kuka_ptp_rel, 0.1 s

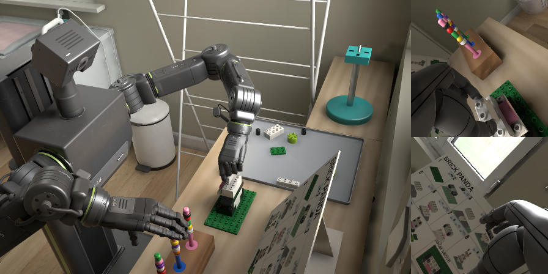R joints 147 78 -111 115 101 -62 17, 470 -281 286, 31 14 -94, 85 40 34, 81, tips 13 -10 103, 18 89 104, 3 90 105, -11 90 102, -24 88 86. L joints 103 44 -91 103 121 -64 -35, 464 68 116, 0 -1 -100, 2 100 -1, 16, tips 13 -20 104, 13 -59 106, 5 -38 53, -8 -35 47, -19 -35 43. Torso joints 506. Base. Camera 771 -652 854, -36 70 -61, 91 40 -8

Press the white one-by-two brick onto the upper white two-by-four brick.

L: PTP_REL {A1 -0.14, A2 0.01, A3 -0.03, A4 0.01, A5 -0.11, A6 0.09, A7 -0.05}
L: GRIP(0.9)
